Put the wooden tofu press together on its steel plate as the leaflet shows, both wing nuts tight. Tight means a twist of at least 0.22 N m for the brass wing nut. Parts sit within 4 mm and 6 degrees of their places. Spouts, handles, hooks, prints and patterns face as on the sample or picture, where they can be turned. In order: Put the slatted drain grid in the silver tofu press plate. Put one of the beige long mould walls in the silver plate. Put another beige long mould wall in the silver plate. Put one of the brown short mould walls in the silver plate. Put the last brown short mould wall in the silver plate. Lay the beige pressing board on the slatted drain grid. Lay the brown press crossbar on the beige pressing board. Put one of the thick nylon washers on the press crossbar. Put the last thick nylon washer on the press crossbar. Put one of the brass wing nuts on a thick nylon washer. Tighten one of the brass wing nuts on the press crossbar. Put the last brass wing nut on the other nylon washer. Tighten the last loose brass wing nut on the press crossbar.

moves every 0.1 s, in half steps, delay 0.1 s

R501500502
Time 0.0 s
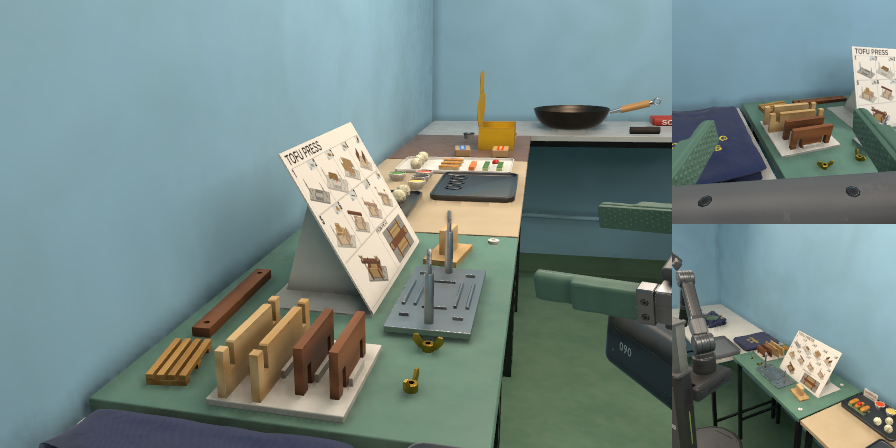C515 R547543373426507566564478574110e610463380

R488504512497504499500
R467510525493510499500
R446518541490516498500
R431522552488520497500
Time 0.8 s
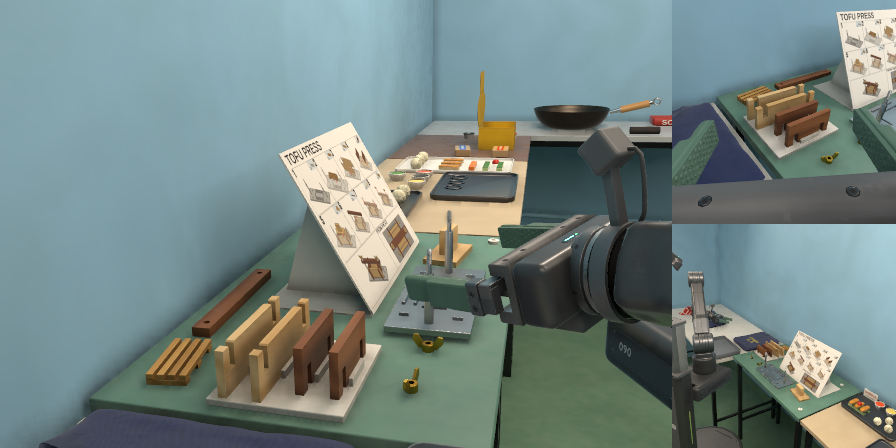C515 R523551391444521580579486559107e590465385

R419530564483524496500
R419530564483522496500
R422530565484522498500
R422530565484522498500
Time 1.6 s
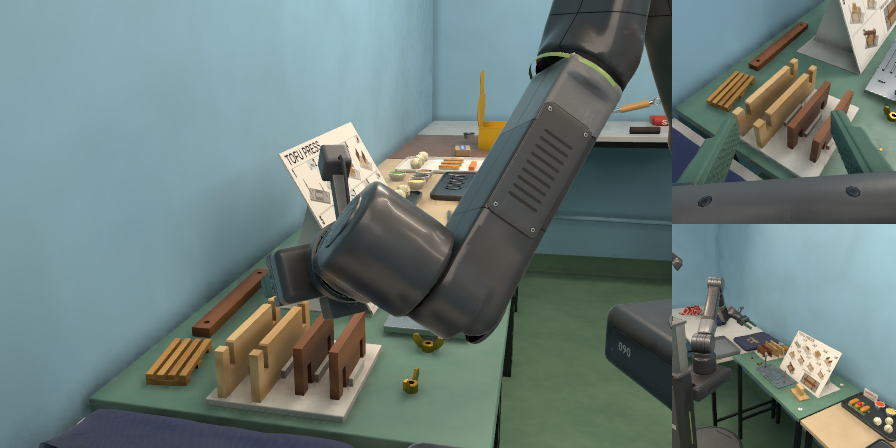C515 R490564417473543586594494533074e564474396

R425532568482520499500
R427530567483520501500
R428532569483520501500
R429532568483520501500
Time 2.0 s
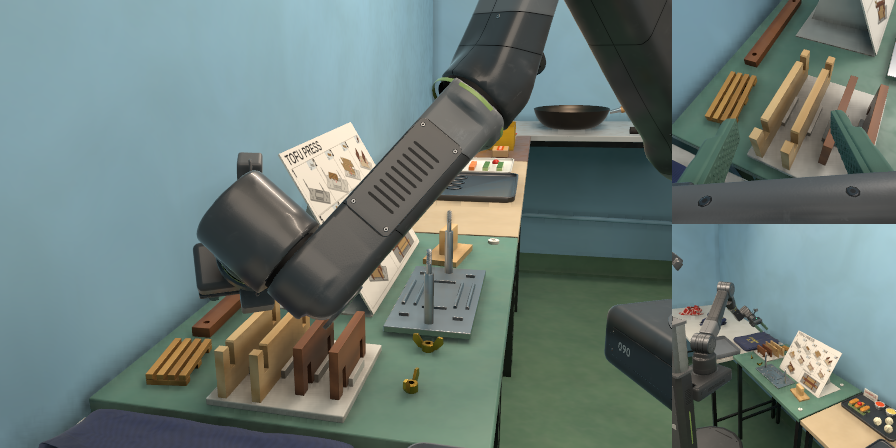C515 R473571431486554583598497518074e551482404

R430534570483518501500
R430534570481518502500
R433536571481518502500
R437538569481518502500
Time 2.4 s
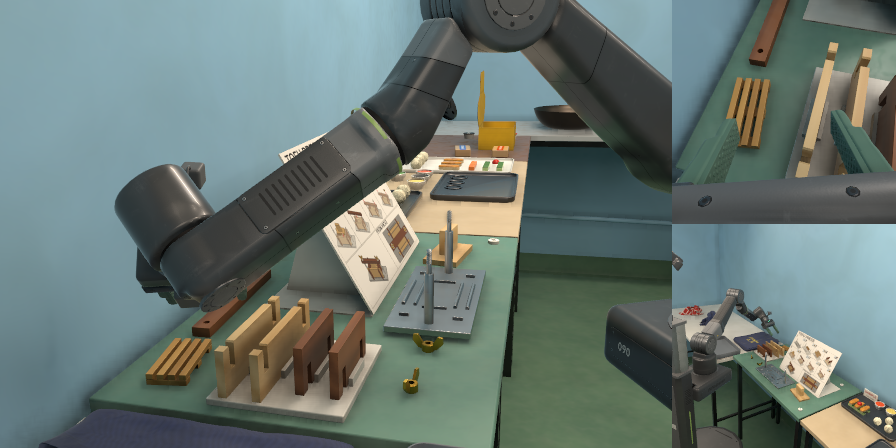C515 R458579446498565576600498504074e538493414

R443540564482518504500
R452540560484516503500
R466540552486512504500
R479540542490508502500
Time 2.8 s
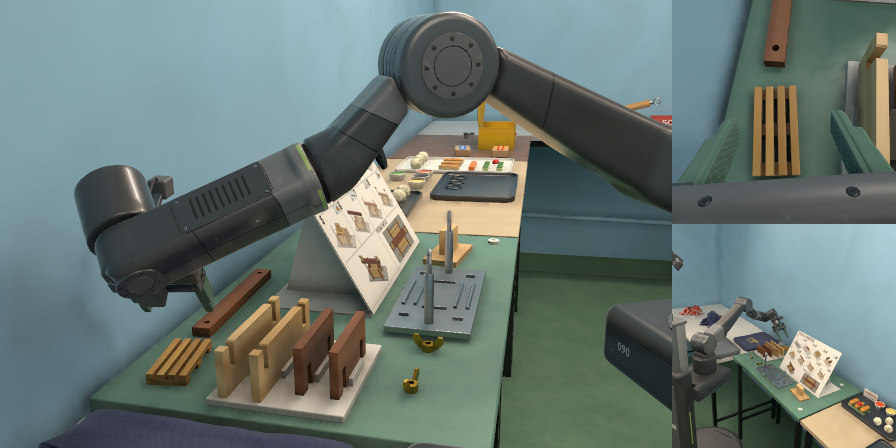C515 R446588460507574567600499491074e528509423

R491528524495504502500
R498512510
hold
hold
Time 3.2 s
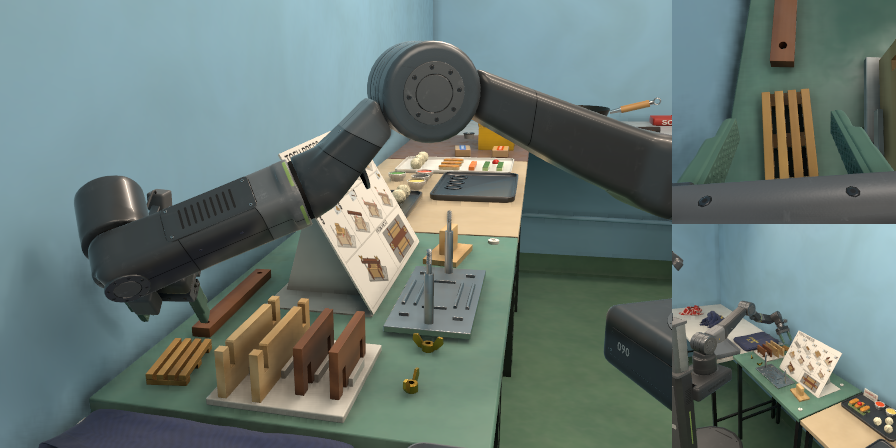C515 R443593465508577564599500488074e525515428

hold
hold
R504498498
R504496498
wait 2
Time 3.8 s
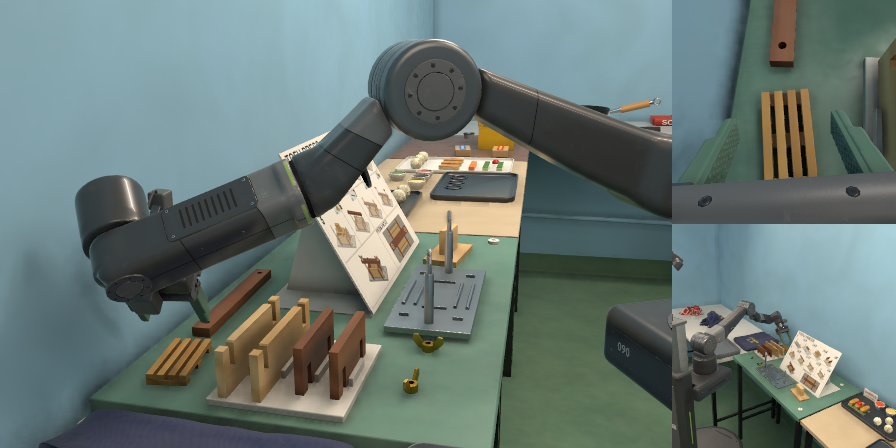C515 R444593465507577564599500488074e525515427

R503500501
R505510507
R506522513
R505534522502500499500
R505542526
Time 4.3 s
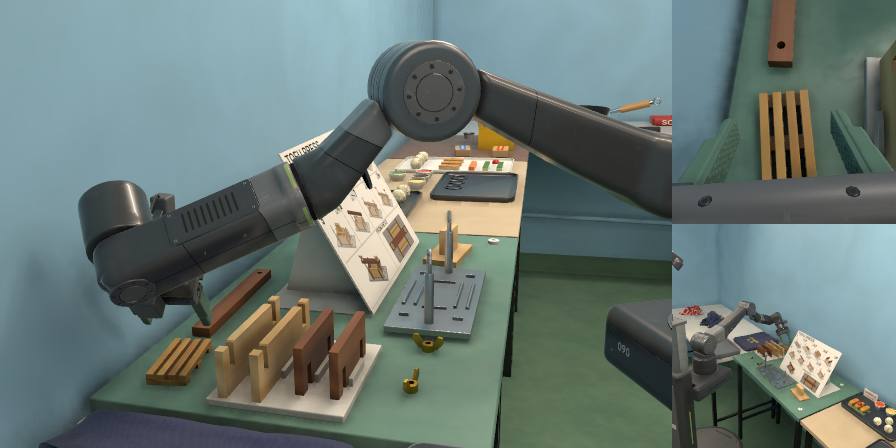C515 R444595466508577564599500488074e524516428

R505542526500500500500
R505536522
R505528517
R504522514
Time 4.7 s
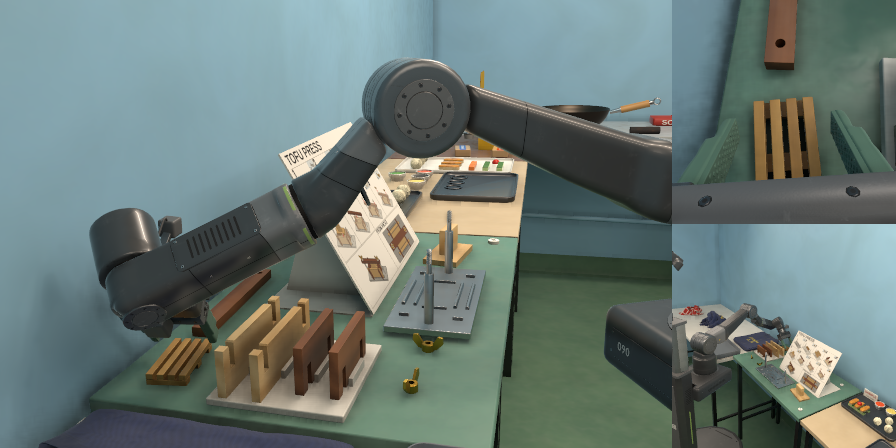C515 R445604471508576564599500488074e523520431

R504516509
R502510505
hold
hold
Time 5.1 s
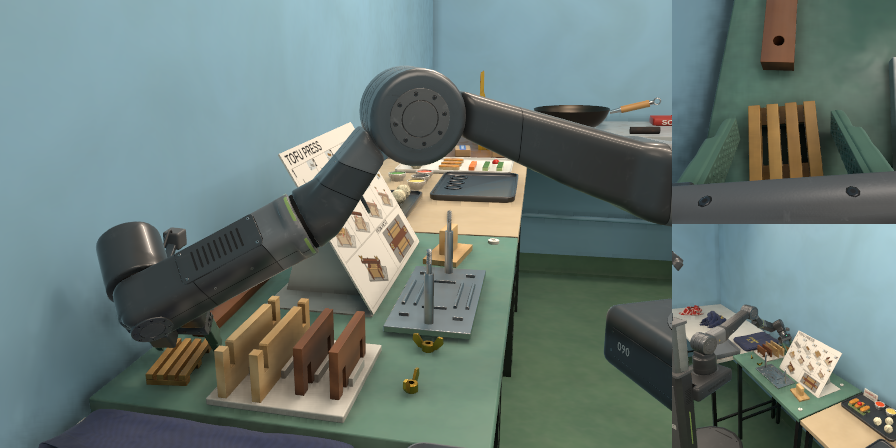C515 R445608474508576564599500488074e522522432

R502496499500500500460
R502498499500500500460
R503498501500500500460
hold
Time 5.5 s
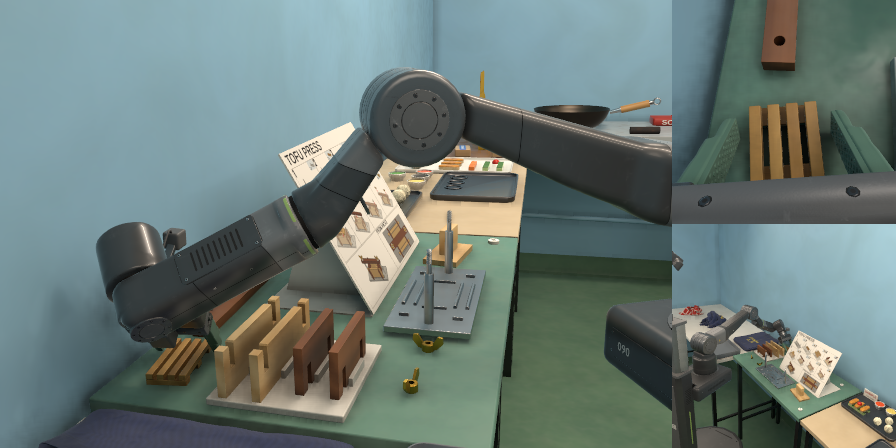C515 R445608474508576564599500488074e522522432

R502498499500500500460
R502498499500500500490
R502498499500500500490
R502498499500500500490
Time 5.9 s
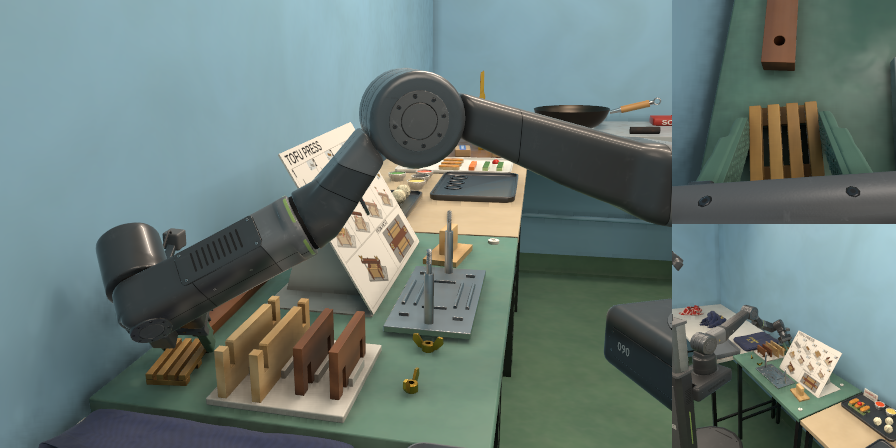C515 R445609474508576564599499488055e522523432

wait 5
R504480500
R507462501
R518446507499502503500
R534438513499506503500
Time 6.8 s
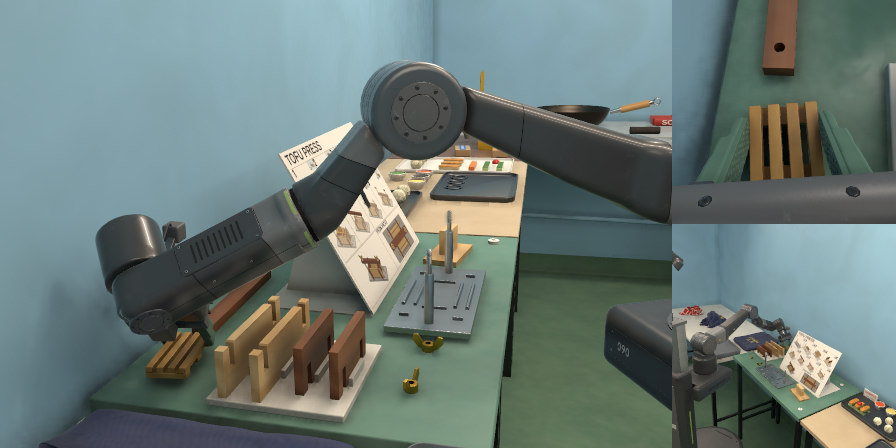C515 R445605474508576564599499488055e523519432

R556430519496508502500
R573430522496508502500
R587436525498506501500
R597446527500506500500
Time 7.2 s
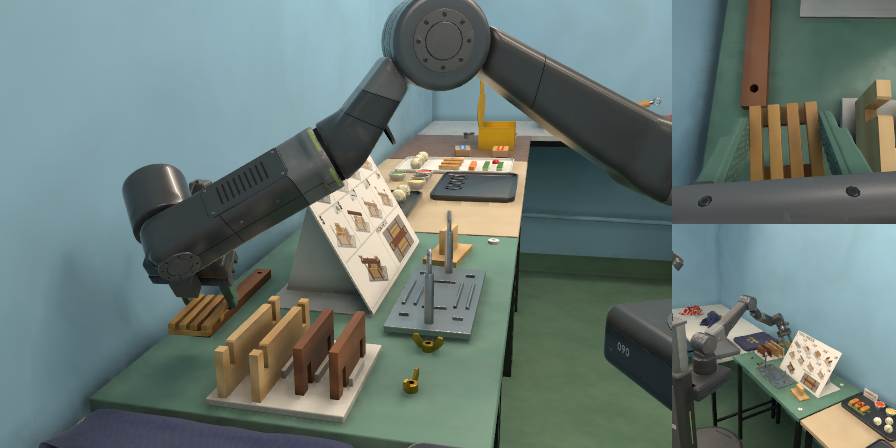C515 R456591478509578562599501484055e530500435

R602456527500506500500
R604464528500506500500
R607472529501506497500
R609478533501506497500
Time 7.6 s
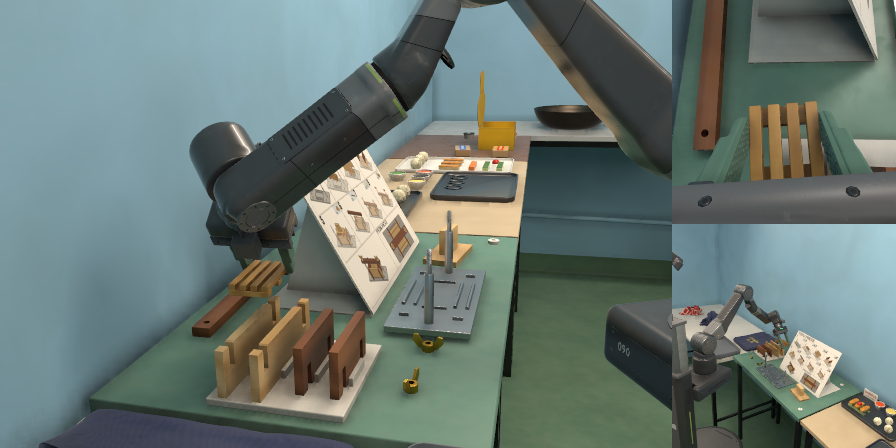C515 R477581484511578562598502480055e543480439

R606484538
R603490545502504499500
R598496555
R594504564502504499500
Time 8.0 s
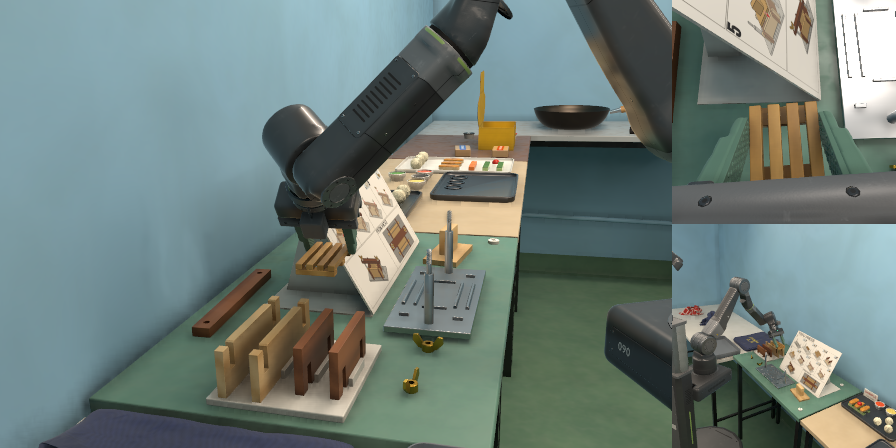C515 R500578492514577562597501477055e555468444

R588512571503504501500
R582520573503504501500
R579526575
R576532574500502500500
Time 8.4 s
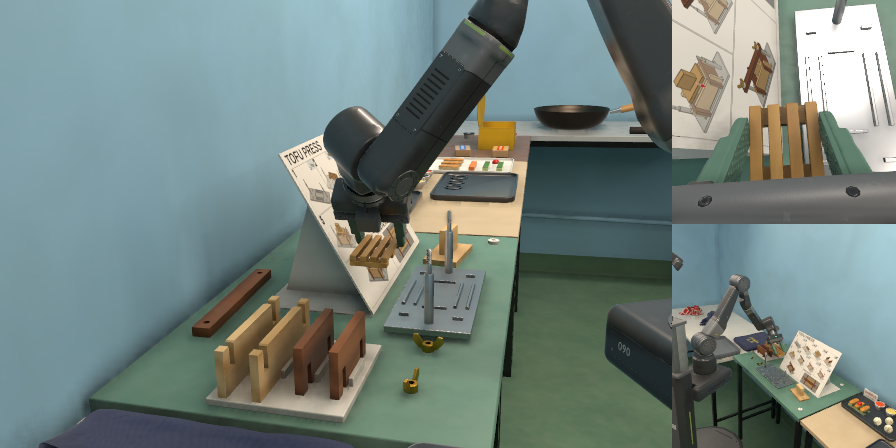C515 R519581507516576563597502474055e561463453

R576540565500502500500
R576546554
R567550538
R557548525499502498500
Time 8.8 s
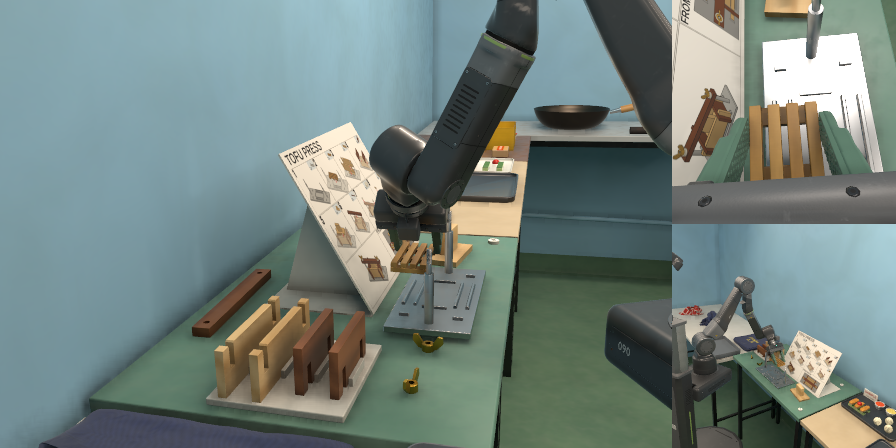C515 R537591523517576562596501473055e562465468

R541546513
R527540506
R513524501
hold
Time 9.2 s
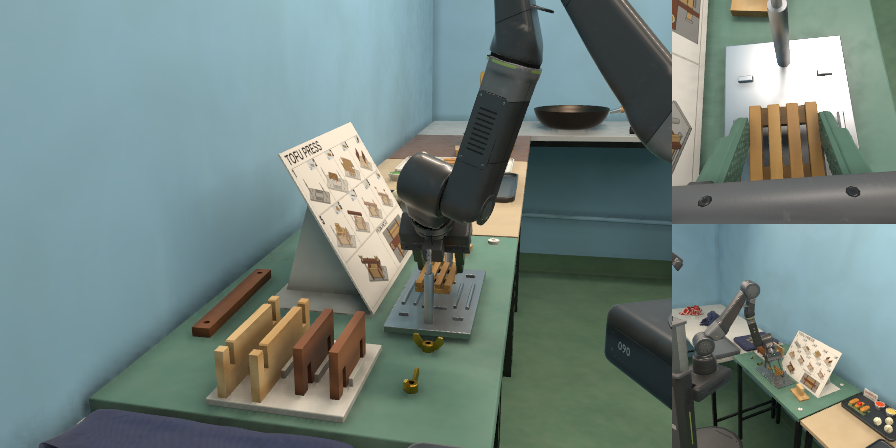C515 R545600526518576562596500472055e560469474

hold
R502498499
hold
hold
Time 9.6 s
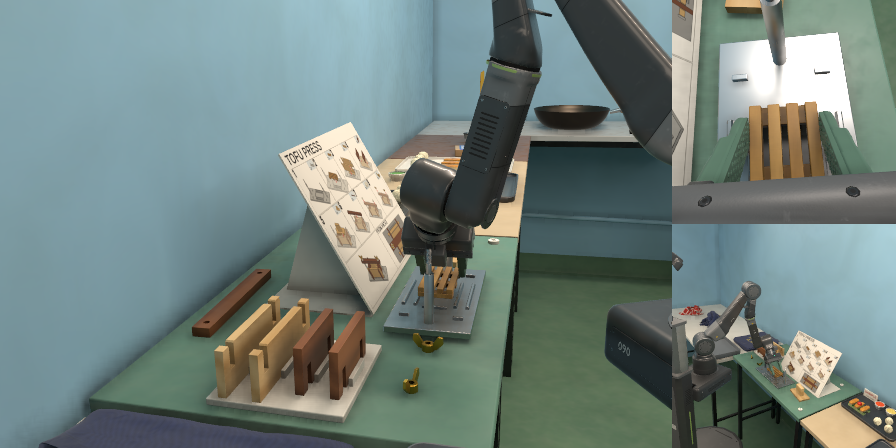C515 R545601526518576562596500472055e559470475

R501500497
R499504498500498500500
R499506498
R502508499
R504510498
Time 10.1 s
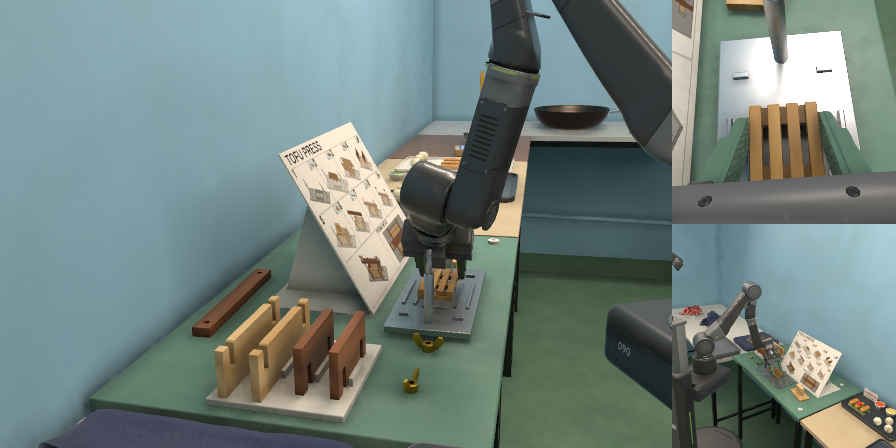C515 R545602526517576562596500473055e558471475

R502510499
R502510499
R501508497
R501504497
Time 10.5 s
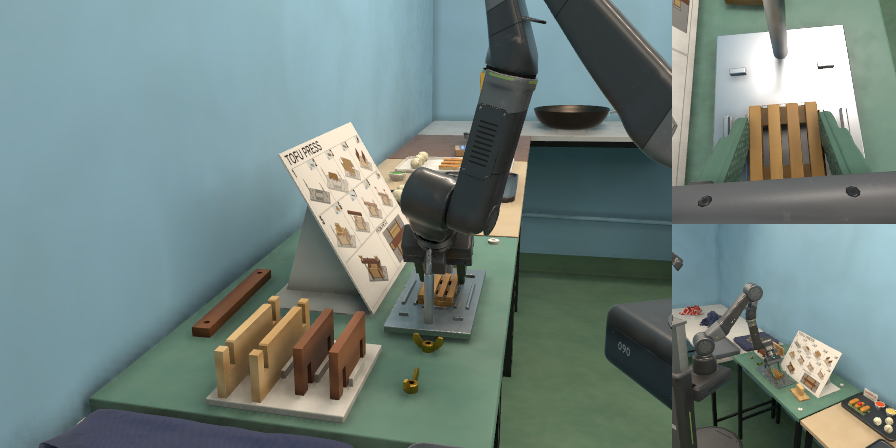C515 R545605526517576562596500473055e557473477

hold
R502500499500500500500
hold
R502498499
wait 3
R501498497500500500513
hold
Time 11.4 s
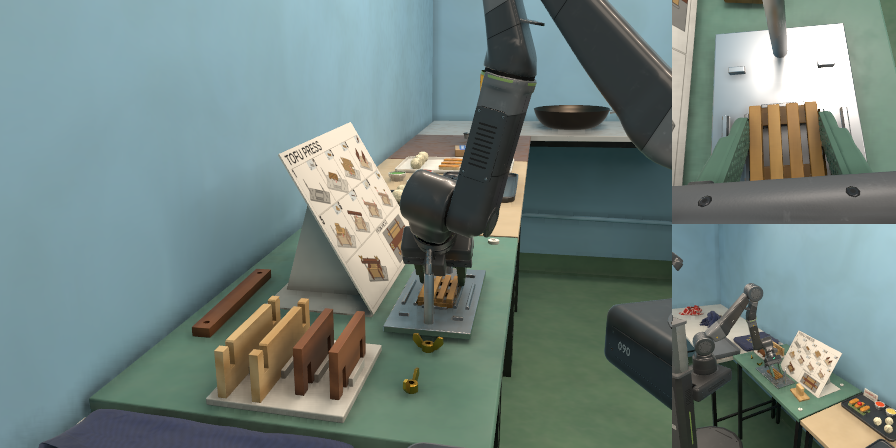C515 R545605526518576562596500473055e556473477

hold
hold
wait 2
R497478488
R487454480
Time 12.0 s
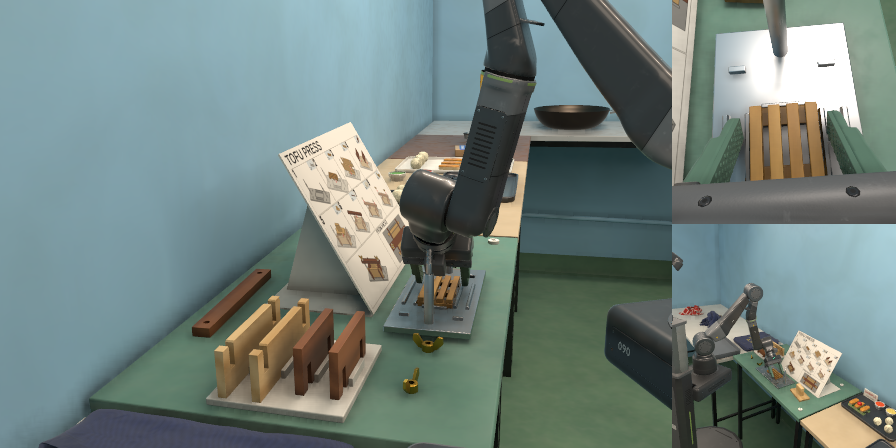C515 R545605526518576562596500473068e556473477

R465436476503502501500
R445432478504502500500
R430436470504502500500
R425442454506502499460
